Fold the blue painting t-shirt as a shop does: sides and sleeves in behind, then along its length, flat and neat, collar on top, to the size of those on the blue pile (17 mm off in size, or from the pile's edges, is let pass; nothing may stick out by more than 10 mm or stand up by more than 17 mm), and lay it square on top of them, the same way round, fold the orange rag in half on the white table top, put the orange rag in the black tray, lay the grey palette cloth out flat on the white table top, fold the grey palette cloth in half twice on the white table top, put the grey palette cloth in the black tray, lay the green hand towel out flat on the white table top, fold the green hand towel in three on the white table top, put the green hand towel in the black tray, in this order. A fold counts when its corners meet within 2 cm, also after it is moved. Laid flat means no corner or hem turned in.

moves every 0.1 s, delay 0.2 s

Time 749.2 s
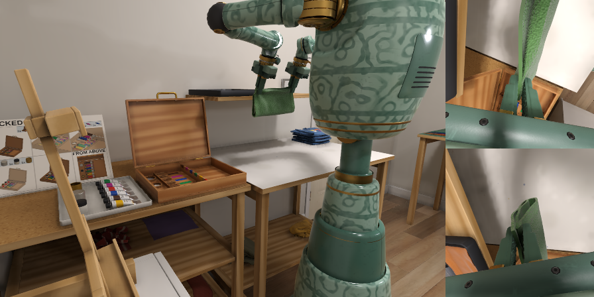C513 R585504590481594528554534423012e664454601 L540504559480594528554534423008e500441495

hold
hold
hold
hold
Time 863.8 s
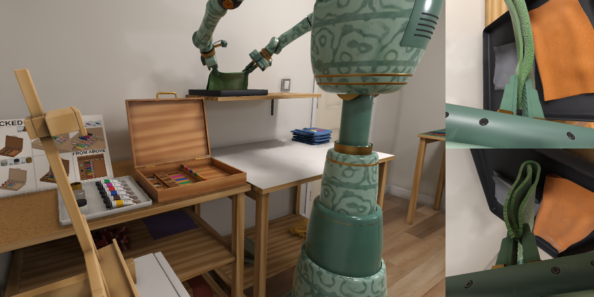C513 R530482631424565503558569457009e627413596 L494482608527566570515569429009e508419508

R505507494501500501500 L505508494
R503504496 L503505496501500500500
hold
hold
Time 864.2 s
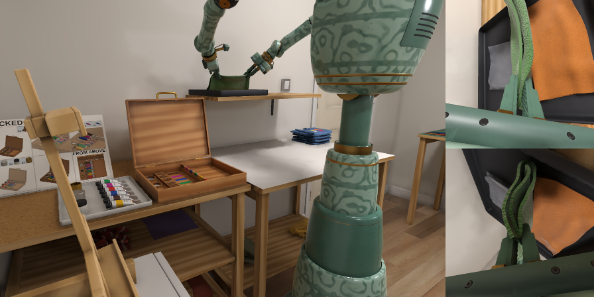C513 R531486628424565505557571458009e630414598 L496486605526565571515570430009e506419505

L500499499
hold
hold
hold
hold
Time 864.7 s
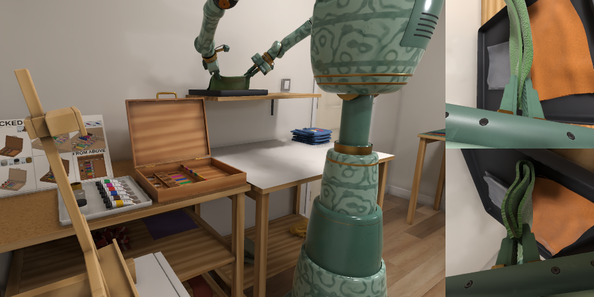C513 R532486628424564505557571458009e630414598 L496486604526565572515571431009e505420504

hold
R502503497501500500500 L502502497501500501500
R503505495502500501500 L503505495
R504506494 L504506494501500501500
R504506495502500501500 L504506494502500501500
R504507494 L504507494502500501500
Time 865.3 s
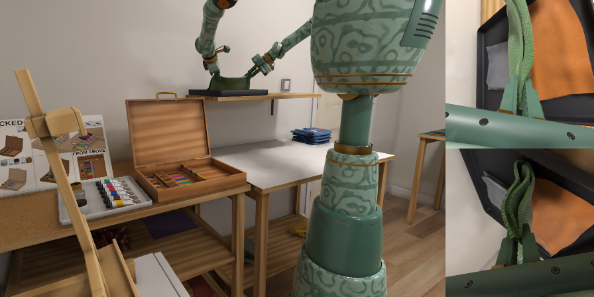C513 R532488627423564506557572459009e631415598 L496487604526564572514571431009e504420503

R503507494502499501500 L504507493
R503506495 L504505494502500501500
R504506494501500501500 L504505495
R504505494502500501500 L503506494502501501500
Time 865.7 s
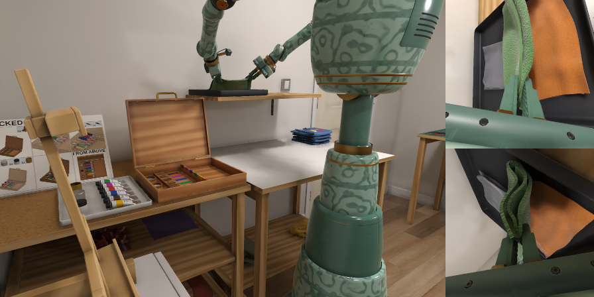C513 R533491625422563507556573461009e633416599 L498490601525563573513573433009e503421500

R504504494502500502500 L503505494502501501500
R503504495502500502500 L504504494502500502500
R503505495502500501500 L503504495502500502500
R503504494502500501500 L504505494502500501500
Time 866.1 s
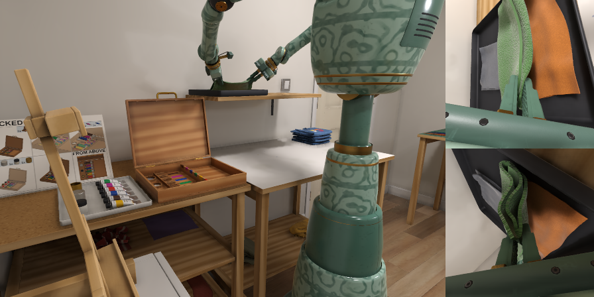C513 R535493623421561508554575463009e635418600 L499493599525561575512575435009e501423497

R504504494502500501500 L504505494502500501500
R504505495502500501500 L503504495502500501500
R503505495 L503505495
R503505495501500501500 L504506495501500501500
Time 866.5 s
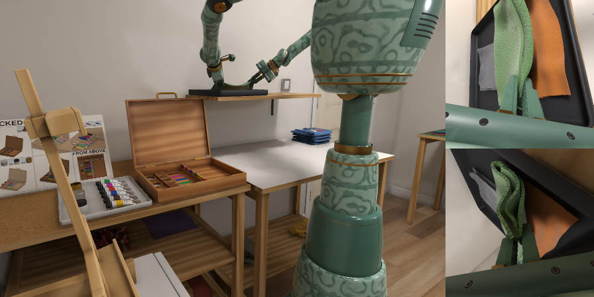C513 R536495620420560510553577465009e637420601 L501495597523560577510577437009e500425493

R503505495501500501500 L503504496
L502502497
hold
hold
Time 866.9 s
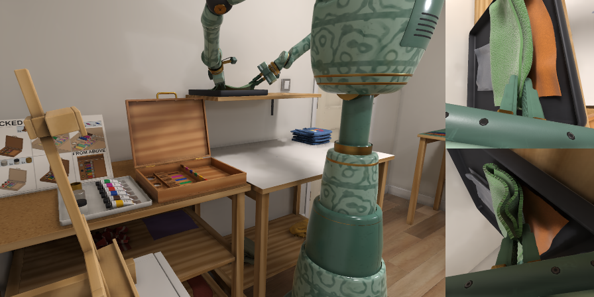C513 R537498619420559511552578466009e639422601 L502497595522559578509578438009e500427491

hold
hold
R501499500501500500525 L500499499501500500525
R501498500 L500498499
L501498499500500500500
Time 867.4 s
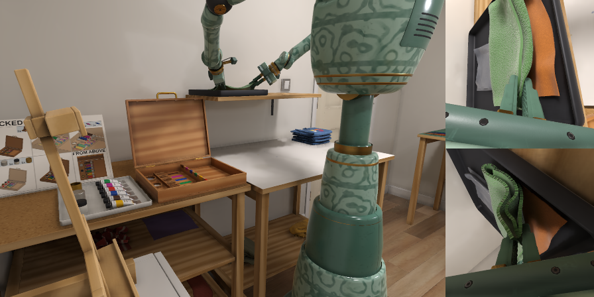C513 R538498618420559511552578466009e639423601 L502498595522559578510578438010e500427491

hold
hold
hold
R500499499
